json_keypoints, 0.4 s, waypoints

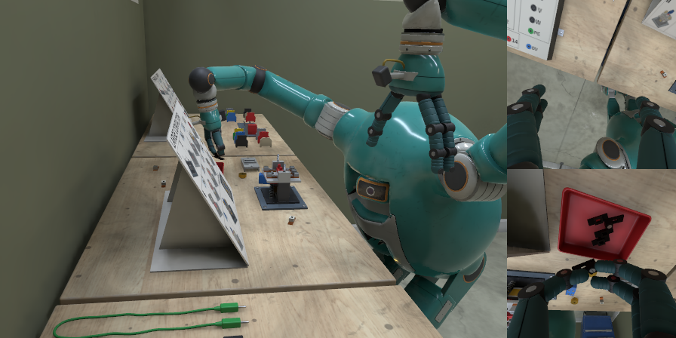R 436 -352 86, -24 -3 -97, -8 -100 5, 4, tips 0 -12 130, 12 12 131, -12 6 130. L 374 315 275, 0 0 -100, 0 -100 0, 126, tips 0 75 145, 12 -74 147, -12 -74 147. Base. Camera 862 768 443, -42 -85 -32, -90 43 3
{"right": {"points": [464.2, -348.7, 202.6, 436.5, -340.3, 85.5, 434.7, -364.1, 86.7], "thumb": [0.0, -11.9, 129.6], "index": [11.5, 12.5, 131.2], "middle": [-11.5, 5.7, 129.7]}, "left": {"points": [374.3, 315.0, 395.0, 374.5, 242.2, 274.9, 374.4, 388.3, 275.1], "thumb": [0.0, 75.1, 145.4], "index": [11.5, -74.1, 146.5], "middle": [-11.5, -74.1, 146.5]}, "base": [0.0, 0.0, 0.000]}

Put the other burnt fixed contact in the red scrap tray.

{"right": {"points": [479.7, -357.8, 179.6, 453.0, -348.4, 62.6, 449.7, -368.1, 63.5], "thumb": [0.0, -9.1, 127.6], "index": [11.5, 7.5, 128.8], "middle": [-11.5, 6.3, 129.7]}, "left": {"points": [374.3, 315.2, 394.9, 374.5, 242.4, 274.8, 374.3, 388.5, 275.1]}, "base": [-0.1, -0.1, 0.000]}
